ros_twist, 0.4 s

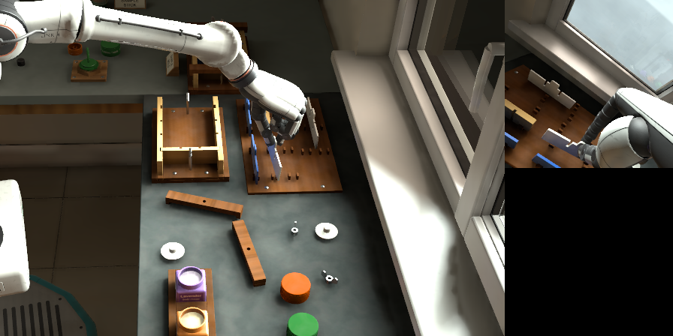R 749 8 81, 0 0 -100, 98 -19 0, 0, tips 21 56 176, 23 76 178, 9 64 90, -14 60 80, -31 59 72. Base. Camera 273 -1226 1131, 25 72 -65, 96 -28 5

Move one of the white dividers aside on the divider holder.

twist: {linear: {x: -0.001, y: 0.001, z: -0.005}, angular: {x: -0.02, y: -0.06, z: -0.04}}
gripper: {position: 0.000}
thumb: {thumb_x: 0.000, thumb_y: 0.000, thumb_z: 0.000}
index: {index_x: 0.000, index_y: 0.000, index_z: 0.000}
middle: {middle_x: 0.000, middle_y: 0.000, middle_z: 0.000}
ring: {ring_x: 0.000, ring_y: 0.000, ring_z: 0.000}
little: {little_x: 0.000, little_y: 0.000, little_z: 0.000}
cmd_vel: {linear: {x: 0.000, y: 0.000}, angular: {z: 0.000}}
